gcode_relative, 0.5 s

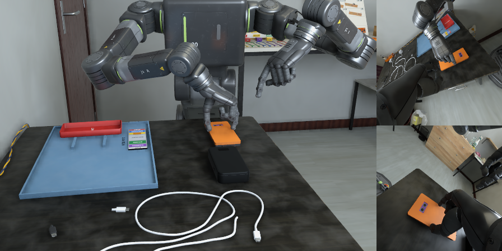R 468 58 776, 0 0 -100, -20 98 0, 35, tips 15 12 124, 15 80 125, 6 43 70, -10 41 63, -22 40 57. L 486 216 884, -4 10 -99, -37 92 10, 0, tips 33 -78 94, 29 -110 121, 6 -41 64, -10 -37 59, -22 -37 55. Base. Camera 1502 32 1161, -94 -6 -35, -6 100 -1

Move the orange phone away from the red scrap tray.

T1 G91 G1 X0.0 Y0.0 Z0.0 A0.0 B0.0 C0.0 S46.4
T1 M100 (thumb) -0.4 -3.3 0.0
T1 M100 (index) -0.3 -0.5 0.0
T1 M100 (middle) 0.0 -0.5 2.2
T1 M100 (ring) 0.1 -0.1 1.2
T1 M100 (little) -0.5 0.0 2.2
